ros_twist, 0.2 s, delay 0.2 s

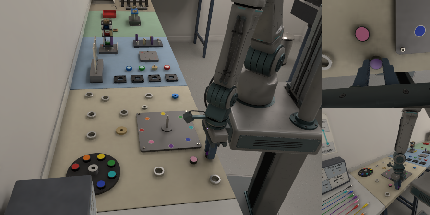R 244 245 870, 0 0 -100, 17 -98 0, 24. Base. Camera 414 880 1490, 0 -81 -58, -100 -3 5

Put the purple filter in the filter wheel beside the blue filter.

twist: {linear: {x: 0.084, y: 0.037, z: 0.077}, angular: {x: 0.00, y: 0.00, z: 0.00}}
gripper: {position: 0.000}
cmd_vel: {linear: {x: 0.000, y: 0.000}, angular: {z: 0.00}}
